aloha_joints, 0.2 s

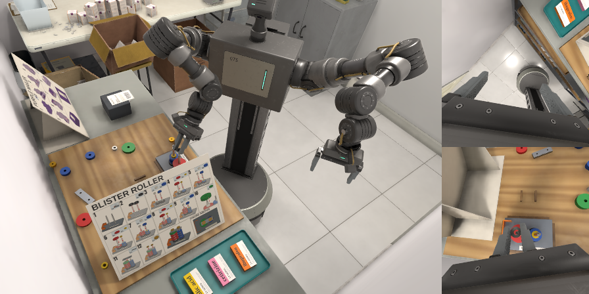R joints 123 -1 -127 131 -70 -16 55, 487 -142 164, 54 -19 -82, -33 -94 0, 21. L joints -29 140 32 103 -69 38 137, 479 415 315, 0 0 -100, 0 -100 0, 110. Torso joints 735. Base. Camera 1188 245 1090, -63 -19 -75, -37 92 8
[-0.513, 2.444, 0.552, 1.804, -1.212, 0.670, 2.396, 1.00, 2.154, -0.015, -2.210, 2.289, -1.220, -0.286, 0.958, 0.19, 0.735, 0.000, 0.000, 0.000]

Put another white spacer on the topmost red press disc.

[-0.514, 2.445, 0.552, 1.803, -1.211, 0.670, 2.396, 1.00, 2.141, -0.020, -2.216, 2.288, -1.221, -0.299, 0.965, 0.00, 0.735, 0.000, 0.000, 0.000]
